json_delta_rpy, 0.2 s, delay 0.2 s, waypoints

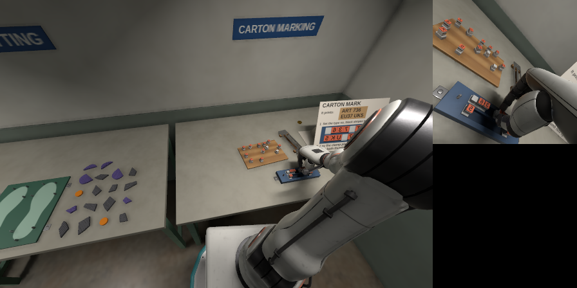R 451 -323 49, 6 -18 -98, 100 4 5, 0, tips 22 51 176, 23 80 178, 10 64 89, -14 61 79, -31 59 72. Base. Camera 20 151 729, 67 -3 -74, -5 -100 0

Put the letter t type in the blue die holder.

{"arm": {"position": {"x": -0.3, "y": -6.0, "z": -4.0}, "rotation": {"roll": 0.0, "pitch": 0.3, "yaw": 0.4}, "thumb": {"thumb_x": 1.3, "thumb_y": 9.1, "thumb_z": -2.7}, "index": {"index_x": 0.3, "index_y": -7.4, "index_z": -2.3}, "middle": {"middle_x": -0.1, "middle_y": -0.3, "middle_z": -0.2}, "ring": {"ring_x": -0.2, "ring_y": 0.4, "ring_z": -0.4}, "little": {"little_x": 0.9, "little_y": -0.9, "little_z": 0.4}}, "base": {"forward": -0.1, "left": 0.3, "turn_left": 0.0}}
